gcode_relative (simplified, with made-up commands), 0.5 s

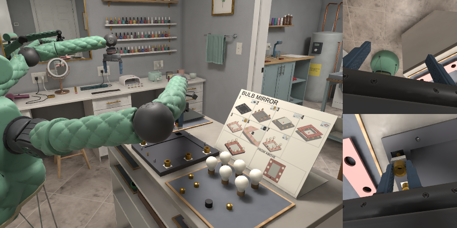R 518 -676 81, 0 0 -100, -62 -78 0, 24. L 884 -82 249, 0 0 -100, 0 -100 0, 110. Base. Camera -561 -1033 552, 88 32 -35, 34 -94 -2

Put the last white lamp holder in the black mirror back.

T1 G91 G1 X2.6 Y1.8 Z-16.5 A0.0 B0.0 C0.0 S14.5
T2 G91 G1 X-0.9 Y0.2 Z0.8
